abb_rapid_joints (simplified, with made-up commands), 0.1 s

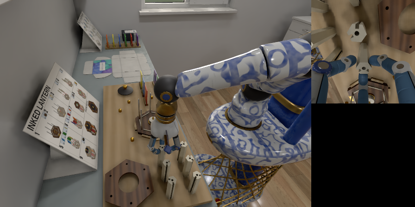R joints -69 43 -72 108 46 65 17, 471 128 127, 0 1 -100, 78 -62 0, 28, tips 0 -22 147, 18 10 147, -19 11 147. Torso joints 494. Base. Camera 584 487 639, -17 -75 -64, -98 19 3
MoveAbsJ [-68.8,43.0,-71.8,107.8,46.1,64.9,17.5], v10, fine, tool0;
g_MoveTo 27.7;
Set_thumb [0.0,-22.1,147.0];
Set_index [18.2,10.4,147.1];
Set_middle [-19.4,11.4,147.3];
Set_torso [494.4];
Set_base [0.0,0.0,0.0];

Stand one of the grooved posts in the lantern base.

MoveAbsJ [-68.5,43.2,-71.3,108.1,46.5,64.3,17.2], v40, fine, tool0;
g_MoveTo 16.2;
Set_thumb [0.0,-15.6,144.4];
Set_index [9.7,5.4,143.1];
Set_middle [-10.8,5.9,143.2];
Set_base [0.1,-0.2,0.0];
